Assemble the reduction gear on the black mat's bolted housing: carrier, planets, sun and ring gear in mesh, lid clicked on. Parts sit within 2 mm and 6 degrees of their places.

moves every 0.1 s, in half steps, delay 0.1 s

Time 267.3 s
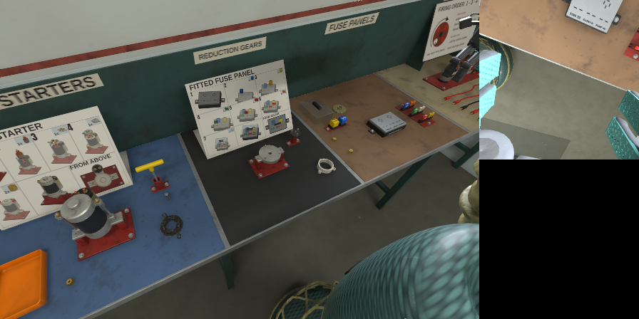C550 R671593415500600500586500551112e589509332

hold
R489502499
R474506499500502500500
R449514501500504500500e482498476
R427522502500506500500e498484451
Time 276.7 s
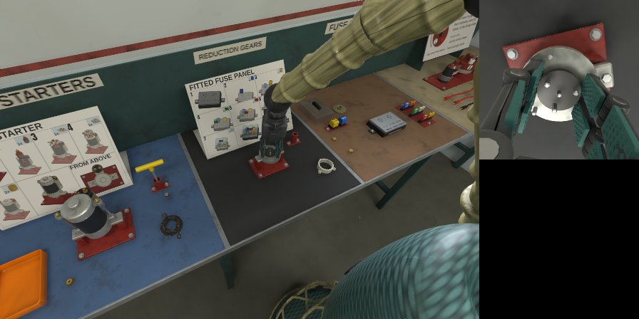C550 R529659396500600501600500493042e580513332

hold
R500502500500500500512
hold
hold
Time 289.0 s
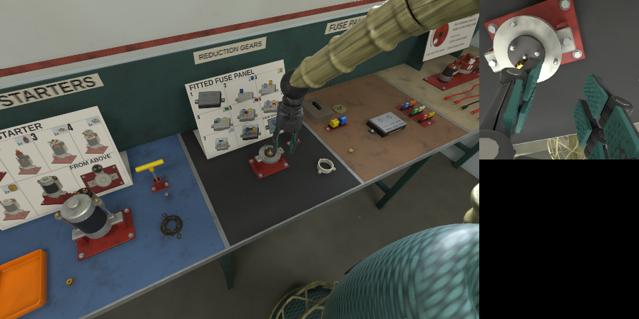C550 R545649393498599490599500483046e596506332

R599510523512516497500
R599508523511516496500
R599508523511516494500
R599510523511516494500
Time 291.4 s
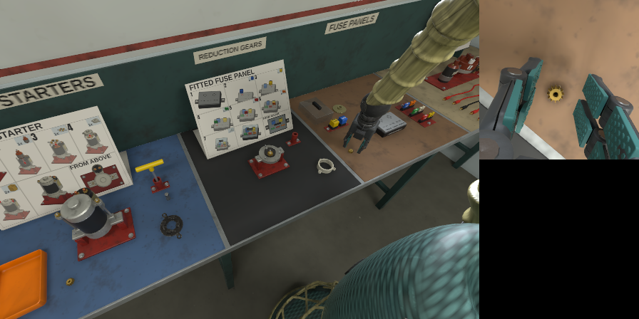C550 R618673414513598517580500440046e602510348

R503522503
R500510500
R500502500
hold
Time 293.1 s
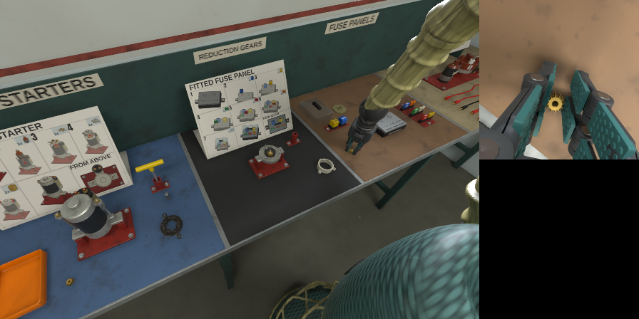C550 R618675415513598517580500440019e606511352

Re533498509
Re532498508
Re533498509
Re536498508
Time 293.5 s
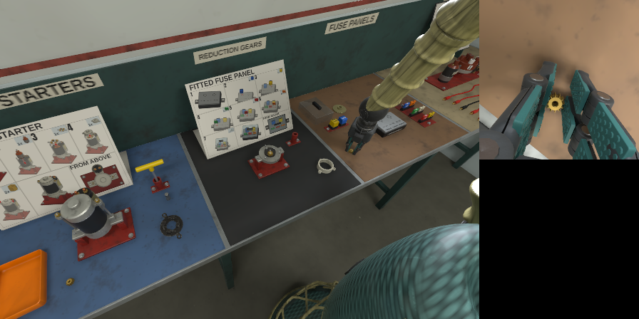C550 R618675415513598517580500440019e613511353

Re538500509
Re540500509
Re543500511
Re545502512
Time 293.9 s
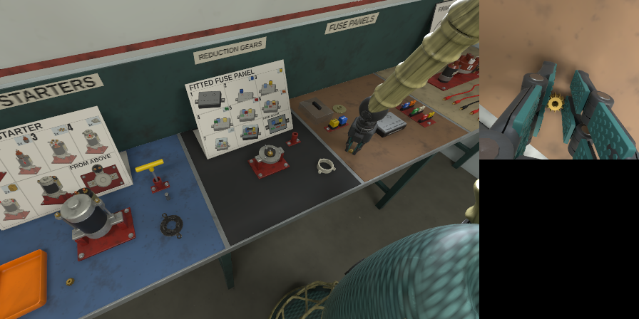C550 R618675415513598517580500440019e622510355

Re550504512
R498504499e556506512
R498498499e558504509
R498484499e549496494
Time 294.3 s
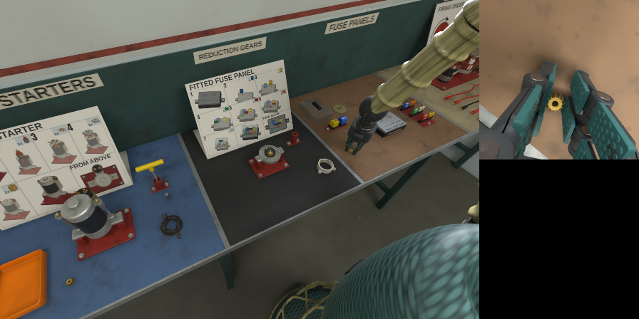C550 R618675415513598517580500440019e634511357

R489466499500502500500e537488477
R469454495500506500500e519482467
R447450491500510500500e500480467
R424454489500514500500e476482471
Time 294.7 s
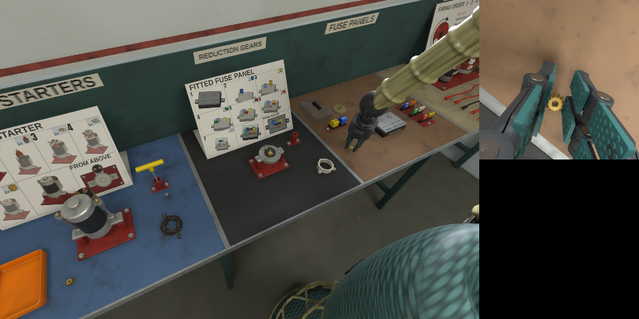C550 R612666413513598517578500437019e638507351

R409458487500516500500e461486475
R404460485500516500500e456490476
R404460485499516502500
R404464485499518502500
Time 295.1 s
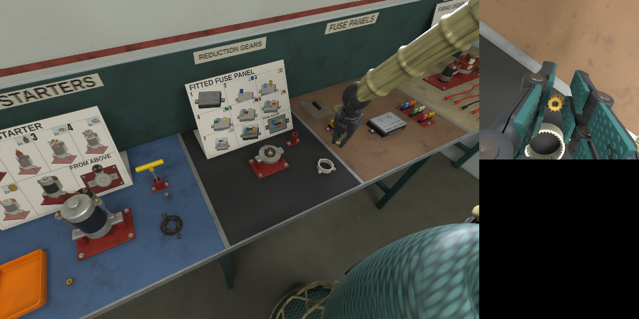C550 R592657410516598515569500428019e628505345

R402466484499518502500e462498491
R399468485499518502500e466502498
R401472486499516502500e452502494
R397476484500516500500e442506491
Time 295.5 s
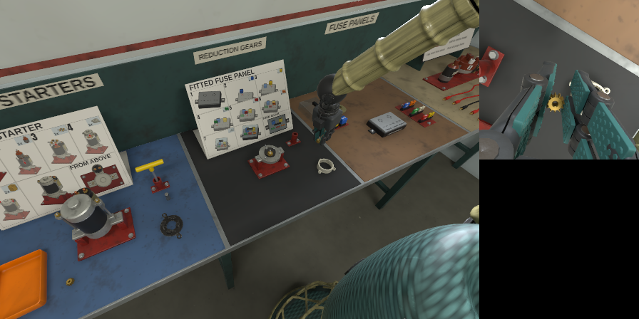C550 R570650405517598513559500419019e617504342

R396480483500518500500
R396486483499518502500
R399494485499516502500e431514497
R409502487499516502500e436518501
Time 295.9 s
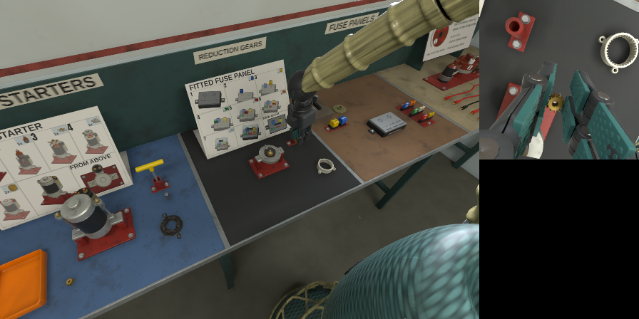C550 R547647401519598511548500412019e602507339

R424506489499514502500e445518501
R447506491500508500500e460514501
R469504495502504501500
R486502498
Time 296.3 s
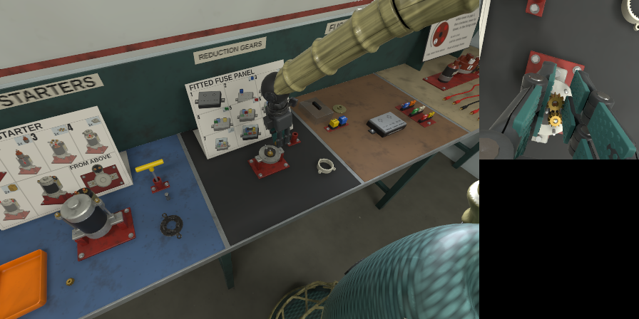C550 R535648399520598509541500409019e592509338

hold
hold
R502510501500496500500
R501520503498494499500
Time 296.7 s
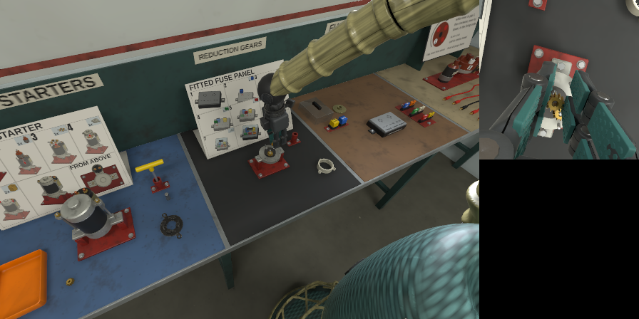C550 R534649399519598510541501409019e592510339

R501522503498494499500
R501516503
R503514499
R501514498
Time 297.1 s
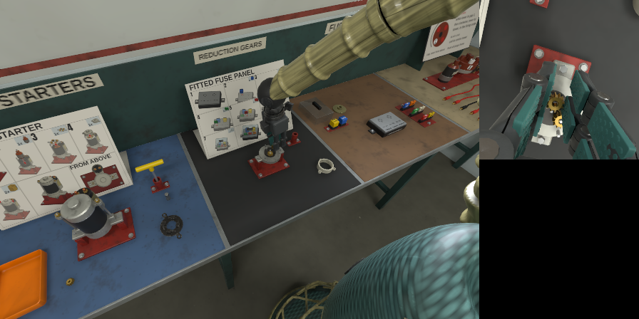C550 R535653399519598509544500410019e590511341

R498514499
R499516502
hold
R500500500502500501500
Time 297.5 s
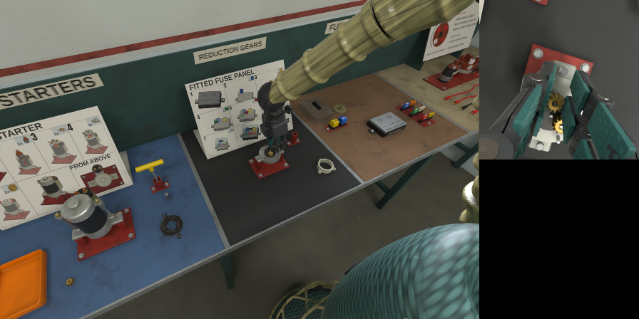C550 R535656399519598509544500410019e588512342

hold
hold
R500500500500500500510
R500500500500500500507
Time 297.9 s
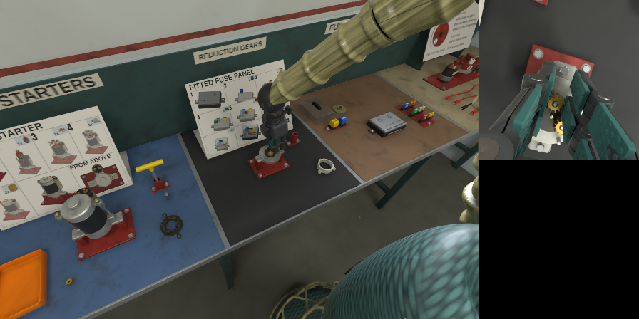C550 R535656399519598510544500410019e588512341

hold
hold
hold
hold
R500496500
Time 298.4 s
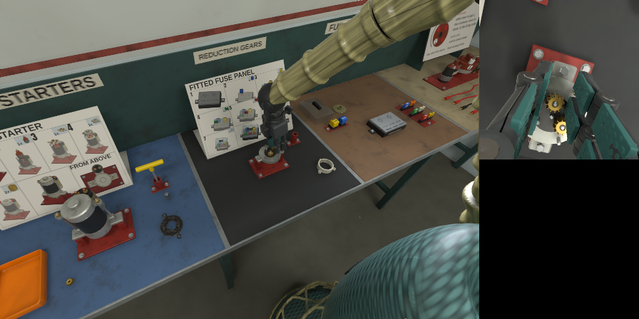C550 R535656399519598510544500410026e588512341

R500484500e505484504
R500466500e505466504
R501452498e504456502
R499448497e506454496
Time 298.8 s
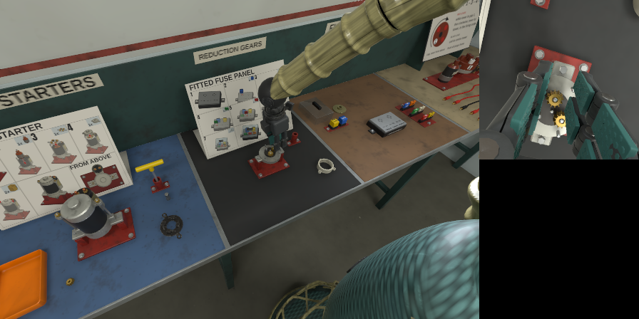C550 R535649399519598510544500410026e589506342

R498452499e503456497
R500458500e500460500
R500462500e499460502
R500468500e494462504
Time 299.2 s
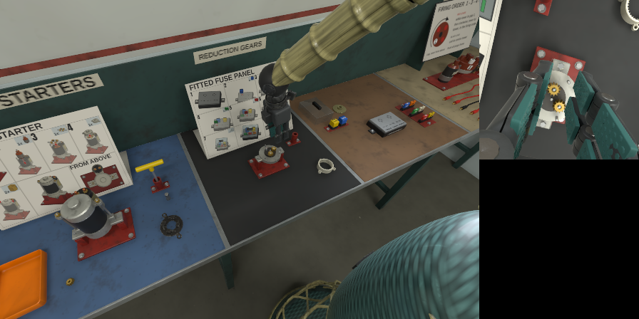C550 R535638399519598510544501410026e590497341

Re493476506
R500498500
hold
hold
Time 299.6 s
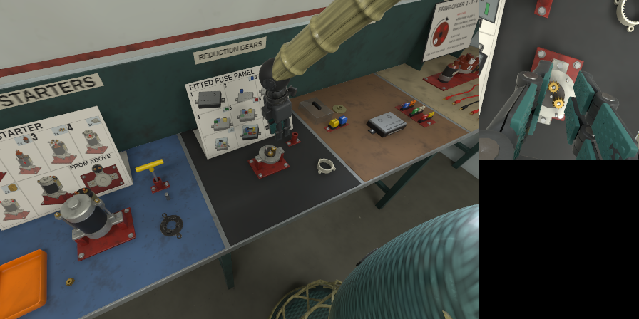C550 R535638399519598510544500410026e589494342

hold
hold
B500500505
B500500516
